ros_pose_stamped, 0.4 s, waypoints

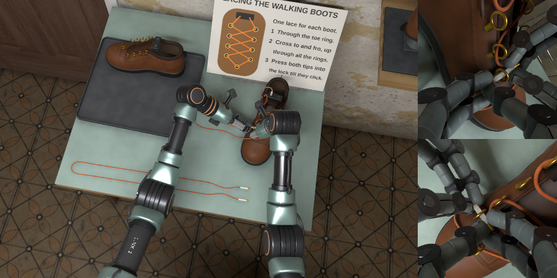R 710 23 860, 24 25 -94, 79 -61 4, 0, tips 0 -7 145, 12 7 147, -12 2 146. L 710 62 843, 7 -77 -63, -55 -56 62, 0, tips 0 3 146, 12 -3 148, -12 -3 146. Base. Camera 150 20 2144, 35 11 -93, 31 -95 1
right_pose: {position: {x: 0.7096, y: 0.0226, z: 0.8600}, orientation: {x: -0.882, y: -0.437, z: -0.164, w: 0.060}}
right_gripper: {position: 0.0000}
right_thumb: {thumb_x: 0.0000, thumb_y: -0.0066, thumb_z: 0.1453}
right_index: {index_x: 0.0115, index_y: 0.0073, index_z: 0.1471}
right_middle: {middle_x: -0.0115, middle_y: 0.0021, middle_z: 0.1456}
left_pose: {position: {x: 0.7103, y: 0.0625, z: 0.8426}, orientation: {x: 0.871, y: -0.243, z: 0.153, w: 0.399}}
left_gripper: {position: 0.0000}
left_thumb: {thumb_x: 0.0000, thumb_y: 0.0031, thumb_z: 0.1461}
left_index: {index_x: 0.0115, index_y: -0.0033, index_z: 0.1477}
left_middle: {middle_x: -0.0115, middle_y: -0.0034, middle_z: 0.1464}
base: {forward: 0.0000, left: 0.0000, turn_left: 0.000}

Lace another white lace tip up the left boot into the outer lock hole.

right_pose: {position: {x: 0.7097, y: 0.0224, z: 0.8601}, orientation: {x: -0.882, y: -0.437, z: -0.164, w: 0.060}}
right_thumb: {thumb_x: 0.0000, thumb_y: 0.0008, thumb_z: 0.1418}
right_index: {index_x: 0.0115, index_y: -0.0002, index_z: 0.1441}
right_middle: {middle_x: -0.0115, middle_y: -0.0015, middle_z: 0.1439}
left_pose: {position: {x: 0.7105, y: 0.0625, z: 0.8426}, orientation: {x: 0.870, y: -0.243, z: 0.154, w: 0.400}}
left_gripper: {position: 0.0065}
left_thumb: {thumb_x: 0.0000, thumb_y: 0.0126, thumb_z: 0.1454}
left_index: {index_x: 0.0115, index_y: -0.0116, index_z: 0.1467}
left_middle: {middle_x: -0.0115, middle_y: -0.0104, middle_z: 0.1464}
